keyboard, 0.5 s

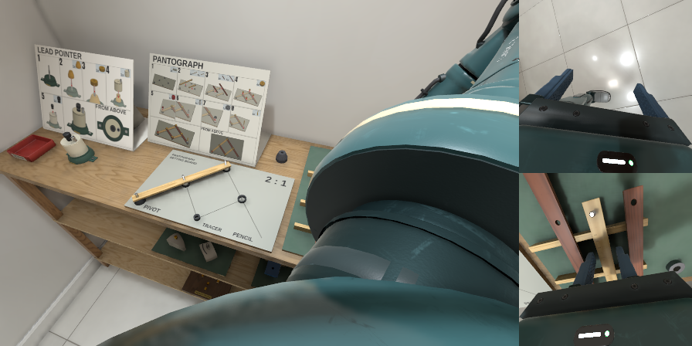R 218 550 351, 1 100 0, 95 -1 -31, 38. L -297 878 -157, -8 82 -56, -65 38 66, 110. Base. Head -48 46. Camera 1425, 0 72 69, 100 0 0

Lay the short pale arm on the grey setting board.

R> x38
